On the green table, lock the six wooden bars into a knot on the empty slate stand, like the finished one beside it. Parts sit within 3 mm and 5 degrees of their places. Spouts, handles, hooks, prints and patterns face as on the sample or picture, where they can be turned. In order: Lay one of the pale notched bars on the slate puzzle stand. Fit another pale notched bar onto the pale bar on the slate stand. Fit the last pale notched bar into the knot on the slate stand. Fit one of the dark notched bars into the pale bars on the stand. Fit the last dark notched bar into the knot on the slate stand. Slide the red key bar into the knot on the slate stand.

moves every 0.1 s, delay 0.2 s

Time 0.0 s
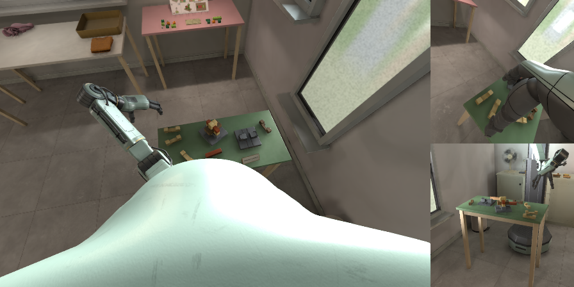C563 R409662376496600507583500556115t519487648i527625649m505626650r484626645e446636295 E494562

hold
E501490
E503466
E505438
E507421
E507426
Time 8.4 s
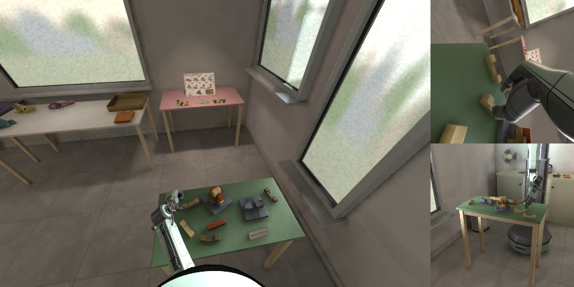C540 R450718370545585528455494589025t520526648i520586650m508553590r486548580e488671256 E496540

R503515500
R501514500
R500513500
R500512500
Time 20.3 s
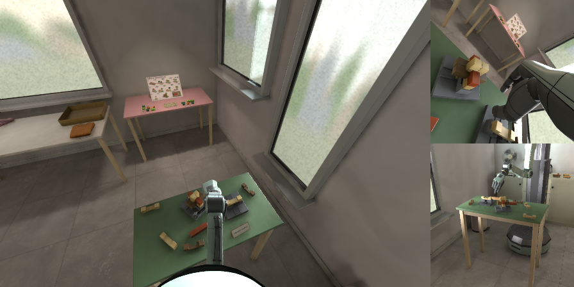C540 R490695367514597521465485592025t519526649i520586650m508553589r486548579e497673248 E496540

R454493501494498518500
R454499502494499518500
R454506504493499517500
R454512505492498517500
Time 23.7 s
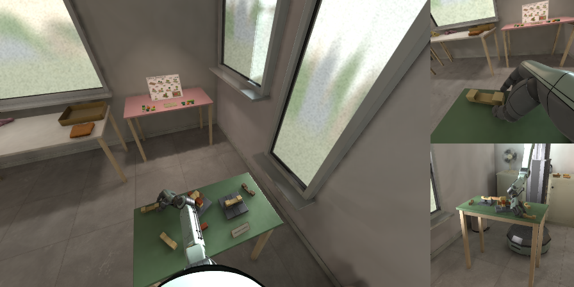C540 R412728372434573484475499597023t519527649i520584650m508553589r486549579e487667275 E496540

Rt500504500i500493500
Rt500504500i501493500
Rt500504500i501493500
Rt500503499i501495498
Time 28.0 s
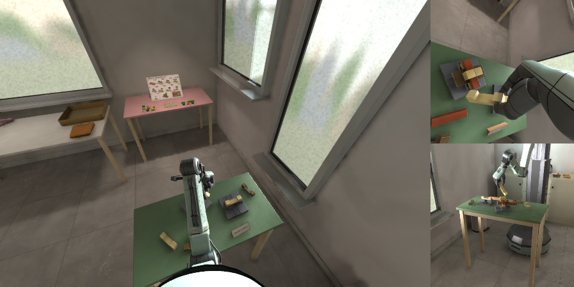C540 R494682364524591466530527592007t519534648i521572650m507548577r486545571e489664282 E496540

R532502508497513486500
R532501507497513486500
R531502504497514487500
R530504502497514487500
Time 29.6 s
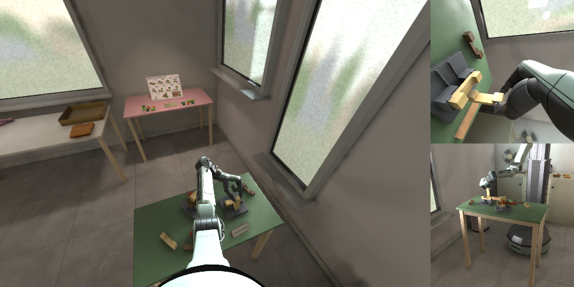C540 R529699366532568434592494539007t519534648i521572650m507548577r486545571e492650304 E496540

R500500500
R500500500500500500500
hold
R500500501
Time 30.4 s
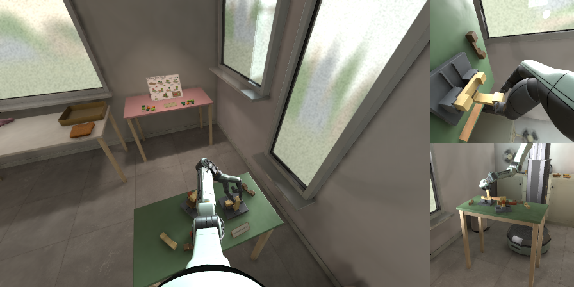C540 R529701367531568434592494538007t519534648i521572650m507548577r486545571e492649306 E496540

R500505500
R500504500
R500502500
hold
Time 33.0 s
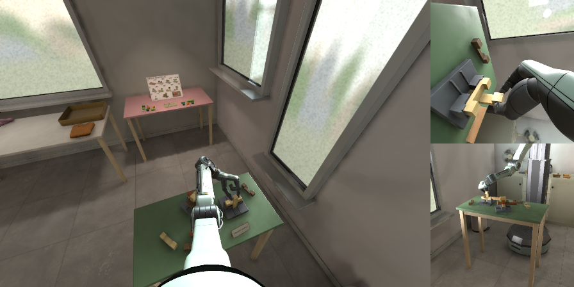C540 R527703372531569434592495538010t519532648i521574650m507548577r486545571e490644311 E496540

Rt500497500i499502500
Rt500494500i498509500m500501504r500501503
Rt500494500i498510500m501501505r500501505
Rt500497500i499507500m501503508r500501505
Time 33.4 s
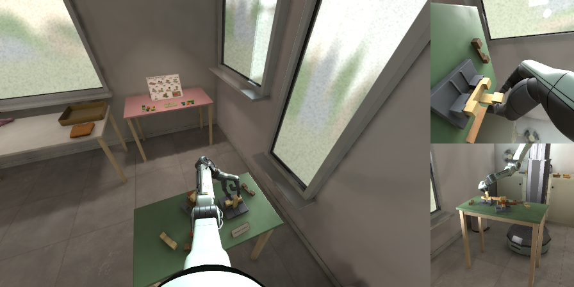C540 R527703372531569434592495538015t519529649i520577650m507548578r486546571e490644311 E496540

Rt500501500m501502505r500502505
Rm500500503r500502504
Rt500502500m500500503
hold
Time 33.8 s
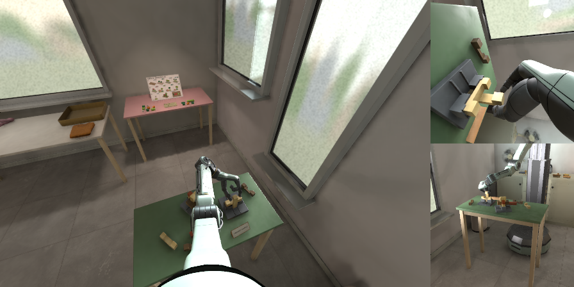C540 R527703372531569434592495538022t519527649i520585650m508550585r486548578e490644311 E496540

Rr500500501
Rm500501502
hold
R500499501t500498500i500501500m500501501
R499491502i500502500m500502501
R498483503500499500500
R496481502498496501500
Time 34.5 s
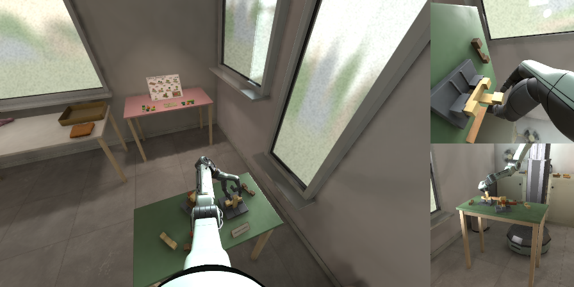C540 R527703372531569434592495538022t519527649i520585650m508551589r486548580e490644312 E496540

R494483501497493503500
R489485498496490505500
R485487494494486506500
R481489491493484506500
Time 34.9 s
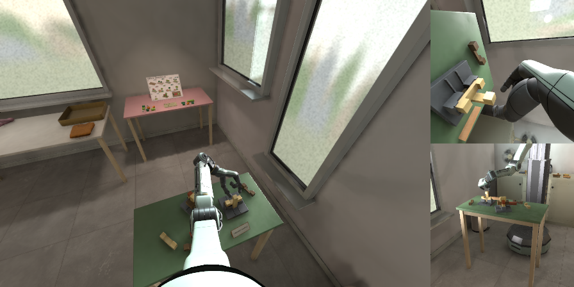C540 R524694373534568435588500547025t519526649i520587650m508553589r486548580e489647308 E496540

R479492489493484506500
R477496487494484507500
R477499486494484507500
R476501485493485507500
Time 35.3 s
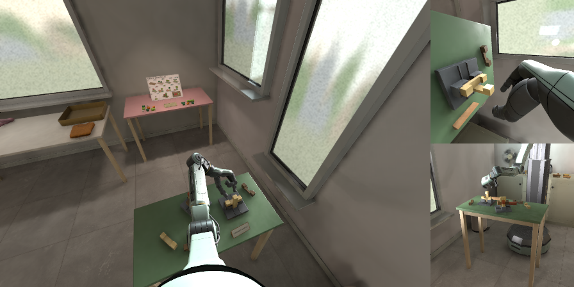C540 R517690369543566438575512565025t519526649i520587650m508553589r486548580e487655297 E496540

R475503484493485507500
R474505483494484507500
R474506482494484507500
R474506481494485507500
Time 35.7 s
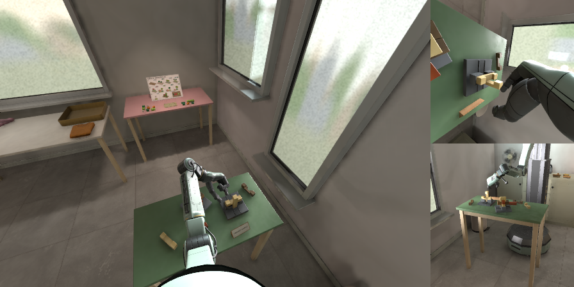C540 R506691363550566444555526579025t519526649i520587650m508553589r486548580e485661287 E496540

R473507481494485508500
R472509482493485508500
R472509482493485507500
R472510482493485507500
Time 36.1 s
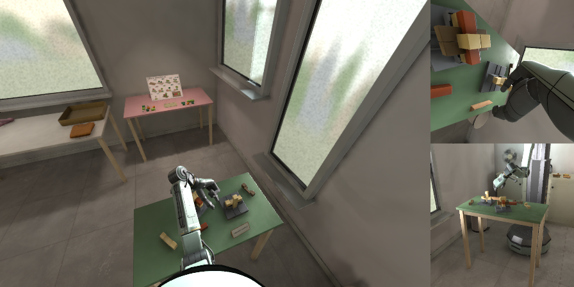C540 R494694355556567451531538587025t519526649i520587650m508553589r486548580e484665278 E496540

R471510483493485508500
R471510483493485508500
R470510483492485507500
R470511483492485507500
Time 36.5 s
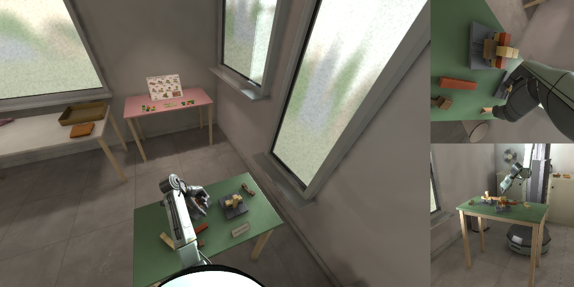C540 R480699347560569459502550586025t519526649i520587650m508553589r486548580e483667271 E496540

R470510484492485507500
R470510483492485507500
R470510482492484507500
R470509481492484506500
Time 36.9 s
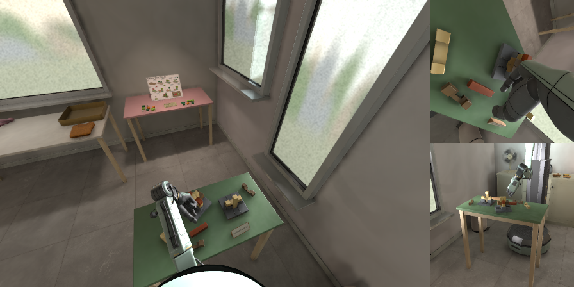C540 R468703340562570465479558579025t519526649i520587650m508553589r486548580e482668267 E496540

R470508481492485506500
R471507480492485506500
R471507479492485506500
R471507478492485506500
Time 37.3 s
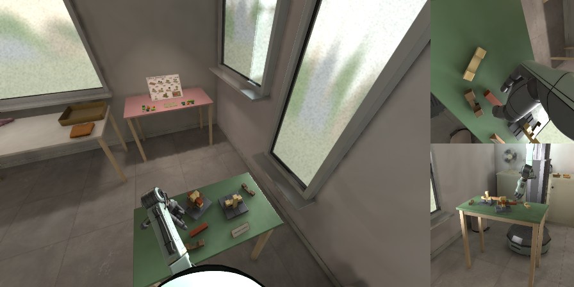C540 R455707332564571472456564563025t519526649i520587650m508553589r486548580e481669264 E496540

R471507477492485506500
R471507475492484506500
R472507474492484506500
R472507473492485505500
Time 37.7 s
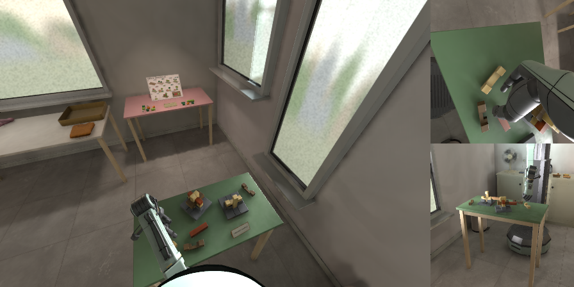C540 R442710323564574479438566543025t519526649i520587650m508553589r486548580e479669262 E496540

R472507471491485504500
R472508469491485504500
R473508468491485505500
R474506467490484504500
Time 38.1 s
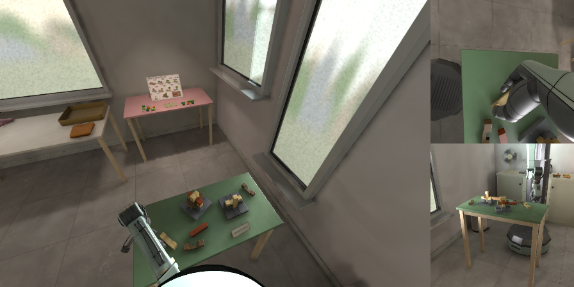C540 R429713310564576486426565517025t519526649i520587650m508553589r486548580e476669260 E496540

R475505467490484504500
R475504466491485504500
R476504466491485504500
R477502466491485504500
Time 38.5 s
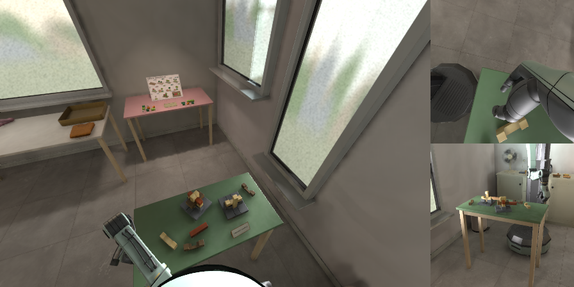C540 R416716294562578492421560486025t519526649i520587650m508553589r486548580e473668258 E496540

R478501466491485504500
R479501466491484504500
R480500467491484504500
R481499467492485504500
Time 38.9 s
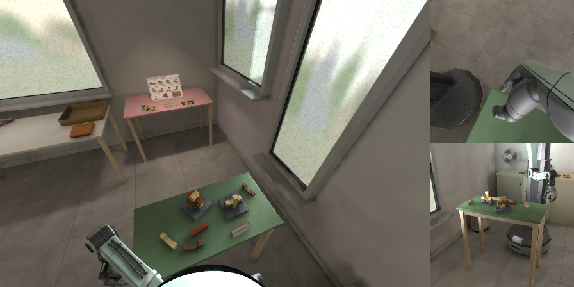C540 R408717281559581496424554463025t519526649i520587650m508553589r486548580e468667257 E496540

R482499468492485504500
R483498469491484504500
R483498470491484504500
R483498471491484503500
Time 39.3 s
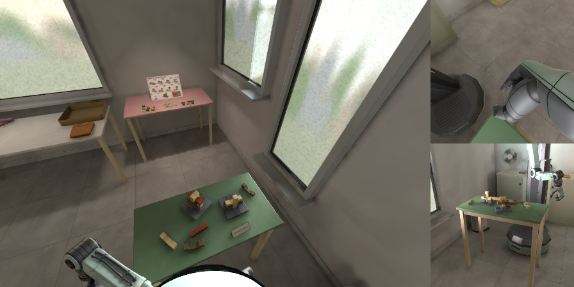C540 R398717265554584501436542436025t519526649i520587650m508553589r486548580e462666255 E496540

R483497471491485503500
R484497471491485504500
R485497472491484504500
R486496473491484504500
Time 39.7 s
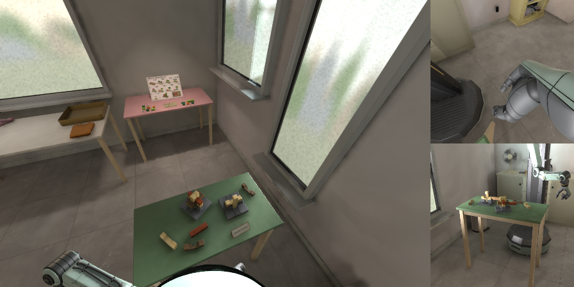C540 R390716252549587503452530417025t519526649i520587650m508553589r486548580e455663253 E496540

R486496473491485504500
R486496473491485503500
R487496473491484503500
R487495473491484504500
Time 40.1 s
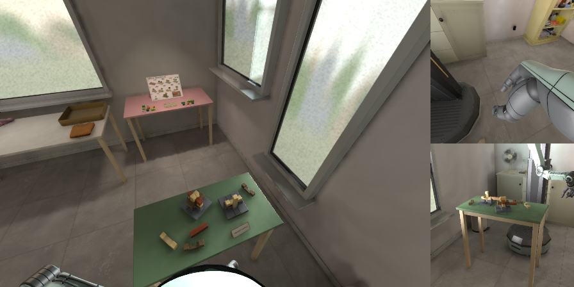C540 R384714240544590502473516405025t519526649i520587650m508553589r486548580e446659251 E496540

R488495474491485504500
R489495477492487504500
R491496480493489503500
R494497485495491502500
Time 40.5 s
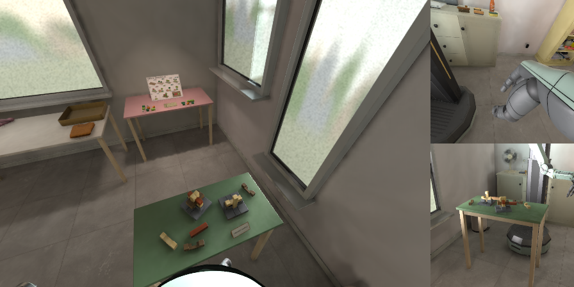C540 R379713230540592501493504400025t519526649i520587650m508553589r486548580e437653248 E496540

R496498491497494502500
R498499495
hold
hold
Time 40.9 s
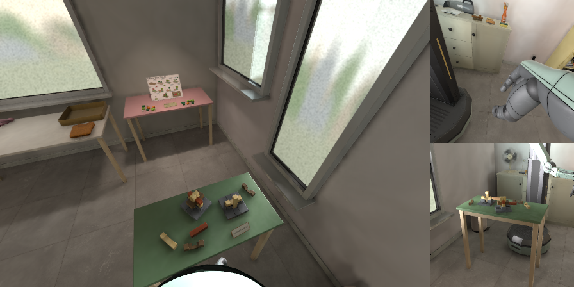C540 R376712224537593500505497400025t519526649i520587650m508553589r486548580e434650246 E496540

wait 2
B500500499
B500500494
B500500484
B500500473
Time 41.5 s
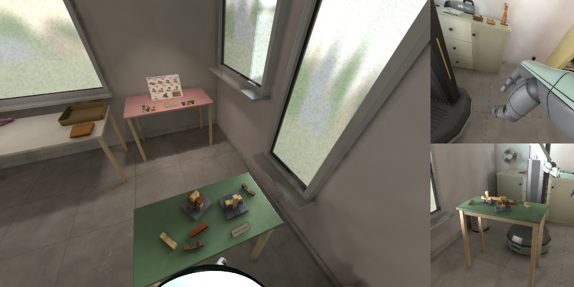C540 R376712223536593499505497400025t519526649i520587650m508553589r486548580e434650247 E496540

R501500502 B500500463
B500500454
B500500447
R500499500 B500500442
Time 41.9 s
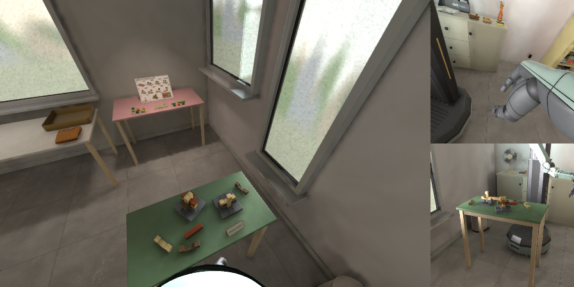C540 R376712224536593500505498400025t519526649i520587650m508553589r486548580e434650248 E496540

B500500440
B500500439
B500500440
B500500443
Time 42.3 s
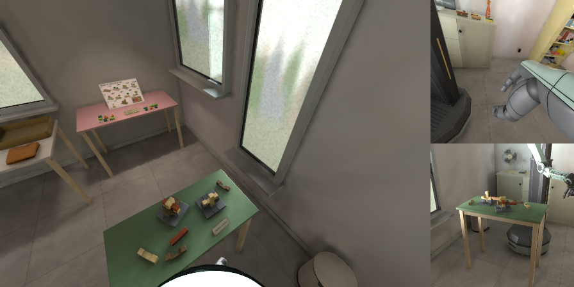C540 R376711224536593499505497400025t519526649i520587650m508553589r486548580e434650248 E496540

B500500449
B500500456
B500500465
B500500475
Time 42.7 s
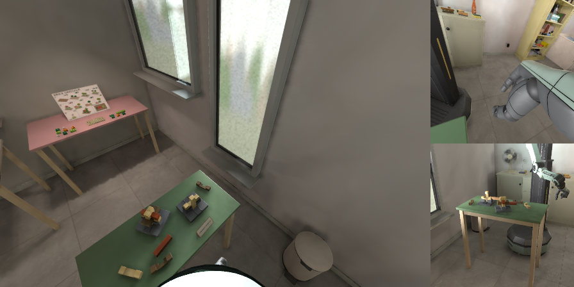C540 R376711224536593499505497400025t519526649i520587650m508553589r486548580e434650246 E496540

R500500499 B500500485
B503500493
R500500499 B511500491
B524500481
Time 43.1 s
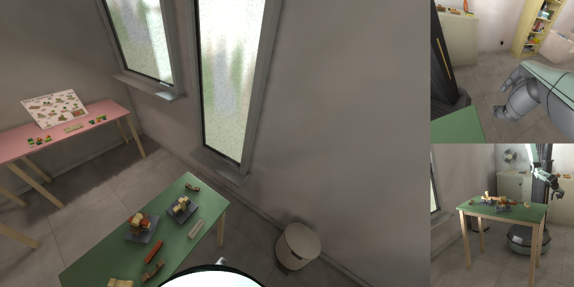C540 R376711224536593499505497400025t519526649i520587650m508553589r486548580e434650247 E496540

B537499469
R500500505 B546498461
B550498459
B548498462
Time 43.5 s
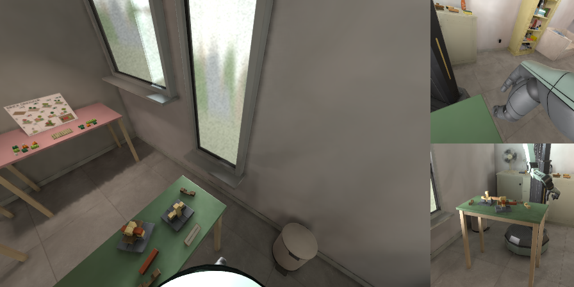C540 R376712224536593500505498400025t519526649i520587650m508553589r486548580e434650251 E496540

B542499467
B532499475
B518500485
hold
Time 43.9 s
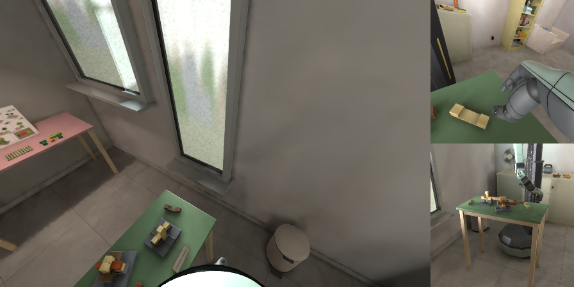C541 R376712223536593499505497400025t519526649i520587650m508553589r486548580e434650248 E496540

hold
hold
hold
hold
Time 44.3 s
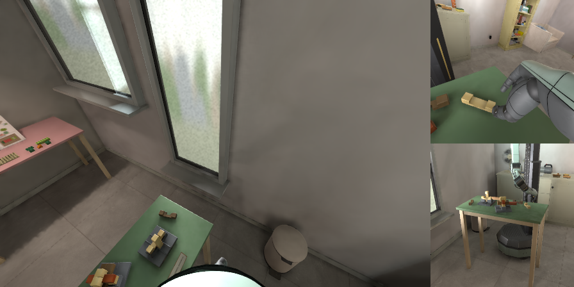C540 R376712224536593499505497400025t519526649i520587650m508553589r486548580e434651247 E496540

hold
hold
hold
R501506500
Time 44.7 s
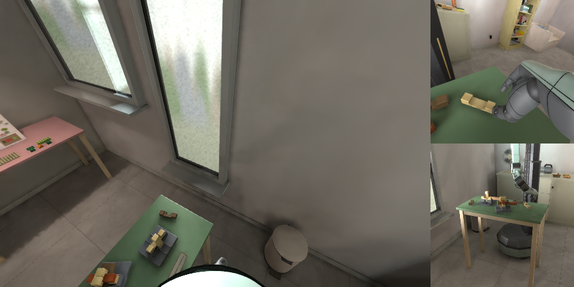C541 R376712223536593499505497400025t519526649i520587650m508553589r486548580e434650246 E496540

R502512502500500499500
R503514502
R502512501
R501508501
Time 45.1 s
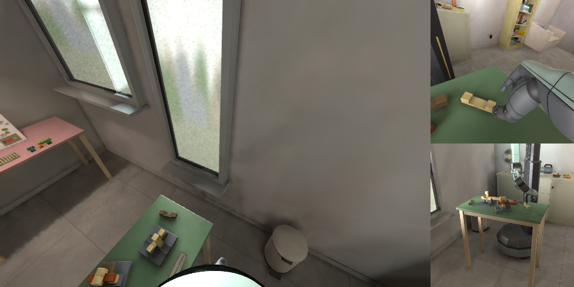C540 R377716224537593499505497400025t519526649i520587650m508553589r486548580e433650246 E496540

hold
R501500500
hold
hold
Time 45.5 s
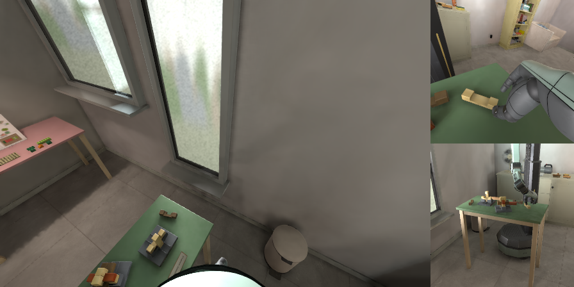C540 R377718224537593499505497400025t519526649i520587650m508553589r486548580e433650247 E496540

R502507500500499499500
R504515500
R504516500
R505513500
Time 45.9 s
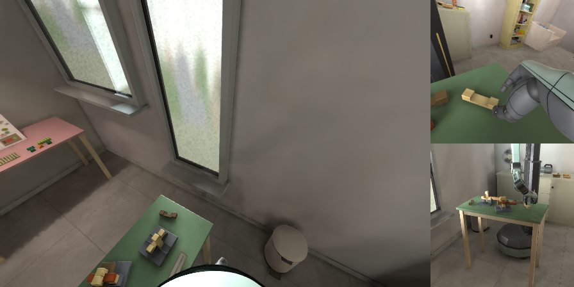C540 R378721224538592500506497400025t519526649i520587650m508553589r486548580e432649247 E496540

R504512500
R504512500
R502507500
R501502500
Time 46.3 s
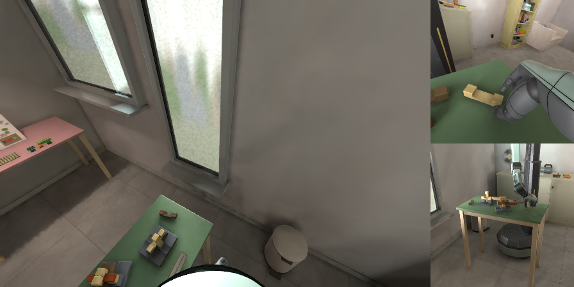C540 R380726224538592500506497400025t519526649i520587650m508553589r486548580e432649247 E496540

hold
hold
Rt500504500i500496500
Rt500505500i500494500
Rt500505500
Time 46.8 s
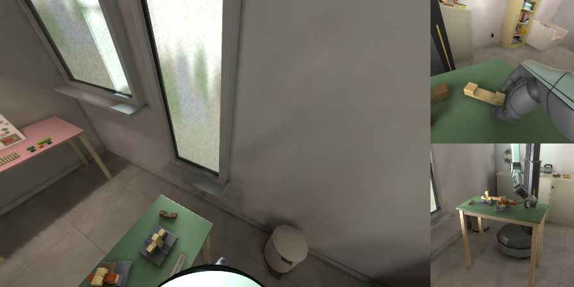C540 R380727224538592500506497400025t519526649i520587650m508553589r486548580e432650247 E496540

Rt500504500i501494500
Rt500504500i501494500
Rt500504500i501494500
Rt500504500i500494500
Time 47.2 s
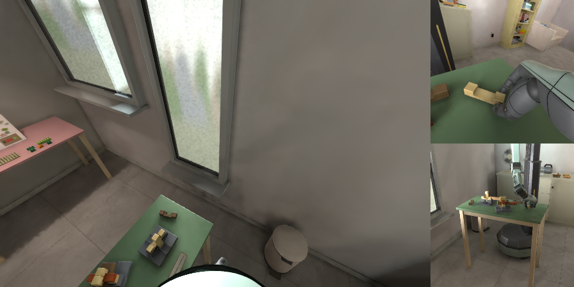C540 R380727224538592500506497400014t519533649i521578650m508553589r486548580e433650247 E496540

Rt500501500i500497500
Rt500507498i501492497m500500499r500500499
Rt501515496i502485495m500499496r500500496
Rt502522493i504480492
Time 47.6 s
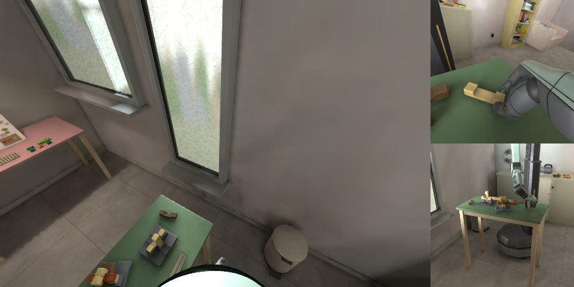C540 R380727224538592500506497400011t519534649i521575650m508553589r486548580e433650247 E496540

Ri503481493m500500496r500500496
Ri503480493m500500496r500500497
Rm500500496r500500497
Rm500500496r500501497
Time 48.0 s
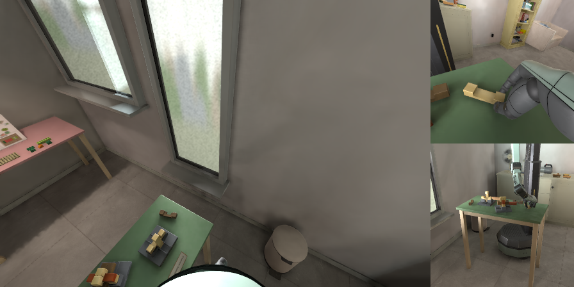C540 R380727224538592500506497400009t519536648i521574650m508552584r486548574e433650247 E496540

hold
Rm500500496r500501497
Rm498497498r500497499
Rm498496498r500497499
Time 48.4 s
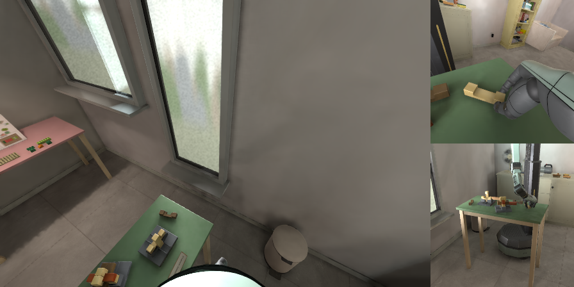C540 R380727224538592500506497400009t519536648i521574650m509553580r486549572e433650247 E496540

Rr500497500
hold
hold
hold
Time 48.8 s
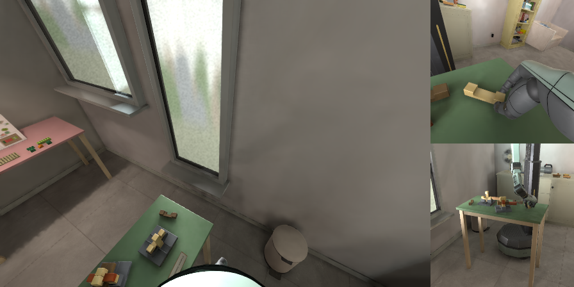C540 R380727224538592500506497400007t519536648i521574650m507549577r487546570e433650247 E496540

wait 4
R500493501500500501500
R500486502499501502500
R501482508498502505500
R501480514498503509500
R503479520498504511500
